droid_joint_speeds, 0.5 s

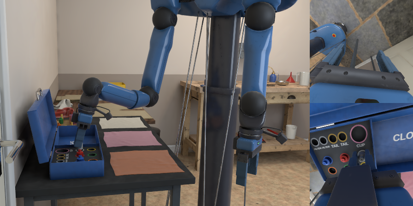R joints 7 10 99 -8 -97 33, 532 -306 76, 18 -17 -97, -68 -74 0, 23. L joints 17 3 108 0 -111 -106, 430 320 72, 0 0 -100, 100 0 0, 94. Torso joints 731. Base. Camera 1352 588 455, -82 -54 -18, -56 83 3

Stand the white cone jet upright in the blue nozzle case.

[0.00, -0.01, -0.01, 0.00, 0.02, 0.00, 0.81, 0.00, 0.00, 0.00, 0.00, 0.00, 0.00, 0.00, 0.000, 0.000, 0.000, 0.000]
